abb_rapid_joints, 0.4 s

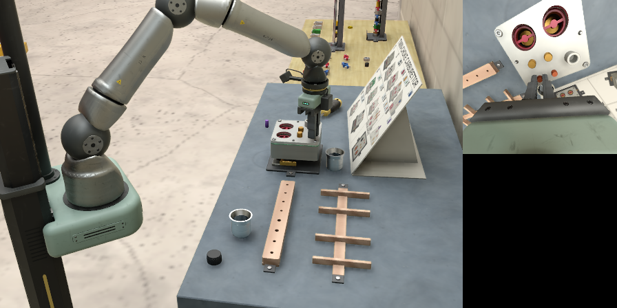R joints -5 38 -27 83 19 63 31, 614 -130 101, 1 0 -100, 84 55 1, 10. Torso joints 477. Base. Camera -150 -1234 746, 37 80 -47, 90 -44 -4
MoveAbsJ [-4.8,38.2,-27.0,83.0,18.6,62.9,31.1], vmax, fine, tool0;
g_MoveTo 10.1;
Set_torso [477.0];
Set_base [0.0,0.0,0.0];

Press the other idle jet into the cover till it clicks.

MoveAbsJ [-4.8,38.4,-27.1,82.5,18.4,63.6,31.3], vmax, fine, tool0;
g_MoveTo 23.4;
Set_base [-0.1,-0.1,0.0];
